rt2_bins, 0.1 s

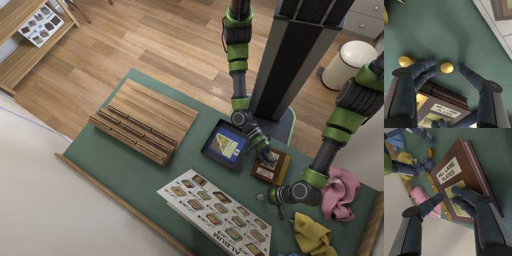R 423 49 59, 40 58 -71, -40 -59 -70, 13, tips 0 -15 145, 12 15 147, -12 15 147. L 558 92 18, 0 0 -100, 40 -92 0, 42, tips 0 30 146, 12 -30 147, -12 -29 147. Base. Camera 677 -95 1011, -29 -23 -93, -36 92 -12

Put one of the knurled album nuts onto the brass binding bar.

0 128 128 128 128 128 128 187 128 128 128 128 127 128 128 128 128 128 128 128 128 128 128 170 128 128 128 128 128 128 128 128 128 128 128 128
